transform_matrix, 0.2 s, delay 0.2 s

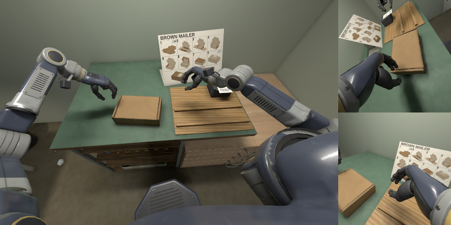R 525 -209 1010, 22 52 -83, 97 -2 24, 25, tips 15 27 124, 24 67 126, 6 67 125, -10 40 66, -22 39 59. L 593 170 956, -4 2 -100, -14 99 2, 32, tips 15 -24 125, 24 -70 125, 6 -70 126, -10 -40 66, -21 -39 59. Base. Head -14 54. Camera 104 -19 1420, 56 -14 -81, -25 -97 0
right matrix: -0.106 0.970 0.218 0.525 0.854 -0.024 0.520 -0.209 0.510 0.241 -0.826 1.010; gripper: 0.025; thumb: 0.015 0.027 0.124; index: 0.024 0.067 0.126; middle: 0.006 0.067 0.125; ring: -0.010 0.040 0.066; little: -0.022 0.039 0.059
left matrix: -0.990 -0.138 -0.037 0.593 -0.139 0.990 0.020 0.170 0.034 0.025 -0.999 0.956; gripper: 0.032; thumb: 0.015 -0.024 0.125; index: 0.024 -0.070 0.125; middle: 0.006 -0.070 0.126; ring: -0.010 -0.040 0.066; little: -0.021 -0.039 0.059
base: 0.000 0.000 0.000
head: -0.251 0.950

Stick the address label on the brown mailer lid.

right matrix: -0.193 0.941 0.278 0.496 0.891 0.050 0.451 -0.240 0.410 0.335 -0.848 1.038; little: -0.021 0.039 0.060
left matrix: -0.990 -0.138 -0.038 0.593 -0.139 0.990 0.020 0.171 0.035 0.025 -0.999 0.956; gripper: 0.031; thumb: 0.015 -0.023 0.124
head: -0.248 0.949
